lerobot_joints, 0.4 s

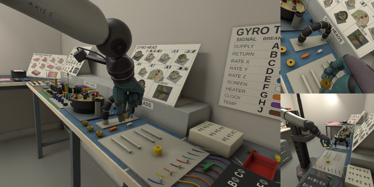R joints 94 52 73 100 -24 43 -50, 465 -250 912, 0 0 -100, 89 45 0, 17, tips 15 30 124, 24 61 125, 6 63 125, -10 43 56, -22 42 51. Torso joints 603. Base. Camera 165 -587 1081, 72 66 -21, 68 -73 7
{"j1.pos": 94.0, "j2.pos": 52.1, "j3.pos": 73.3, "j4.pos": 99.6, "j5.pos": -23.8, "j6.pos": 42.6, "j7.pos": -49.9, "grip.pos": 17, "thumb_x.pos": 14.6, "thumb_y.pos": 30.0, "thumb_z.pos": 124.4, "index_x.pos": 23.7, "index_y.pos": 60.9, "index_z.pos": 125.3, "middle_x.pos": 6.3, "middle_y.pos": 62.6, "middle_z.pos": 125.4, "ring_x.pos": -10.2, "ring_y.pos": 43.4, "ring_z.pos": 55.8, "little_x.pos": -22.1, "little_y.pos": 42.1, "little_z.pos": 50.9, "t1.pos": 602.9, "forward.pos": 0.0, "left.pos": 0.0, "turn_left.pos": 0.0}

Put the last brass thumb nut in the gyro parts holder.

{"j1.pos": 93.4, "j2.pos": 64.8, "j3.pos": 67.8, "j4.pos": 84.2, "j5.pos": -27.7, "j6.pos": 50.0, "j7.pos": -62.2, "grip.pos": 2, "thumb_x.pos": 15.7, "thumb_y.pos": 47.0, "thumb_z.pos": 119.2, "index_x.pos": 22.5, "index_y.pos": 54.3, "index_z.pos": 123.4, "middle_x.pos": 5.9, "middle_y.pos": 52.7, "middle_z.pos": 121.5, "ring_x.pos": -10.3, "ring_y.pos": 43.6, "ring_z.pos": 55.6, "little_x.pos": -21.7, "little_y.pos": 42.1, "little_z.pos": 50.8, "t1.pos": 602.8, "forward.pos": 0.0, "left.pos": 0.0, "turn_left.pos": 0.0}
